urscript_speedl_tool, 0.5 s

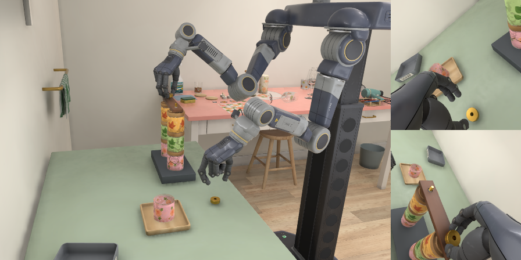R -88 270 1207, 0 100 1, -57 1 -82, 22, tips 16 28 124, 24 65 125, 6 65 125, -10 41 58, -21 40 53. L 76 459 911, 1 100 4, 96 -2 27, 40, tips 15 -19 124, 24 -74 126, 6 -74 125, -10 -41 66, -21 -39 59. Base. Camera 1344, 1 32 95, 100 -3 0

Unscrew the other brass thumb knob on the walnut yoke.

speedl(in_tool([0.001, 0.001, -0.002, 0.00, 0.00, -1.48]), a=5) # right
rq_move(237) # right
set_thumb([-0.005, 0.001, 0.001]) # right
set_index([0.000, 0.000, 0.000]) # right
set_middle([0.000, 0.000, 0.000]) # right
set_ring([-0.002, 0.003, -0.004]) # right
set_little([-0.001, 0.002, -0.004]) # right
speedl(in_tool([0.001, 0.000, 0.000, 0.00, 0.00, 0.00]), a=5) # left
rq_move(148) # left
set_thumb([0.000, 0.000, 0.000]) # left
set_index([0.000, 0.000, 0.000]) # left
set_middle([0.000, 0.000, 0.000]) # left
set_ring([0.000, 0.000, 0.000]) # left
set_little([0.000, 0.000, 0.000]) # left
set_base([0.000, 0.000, 0.000])
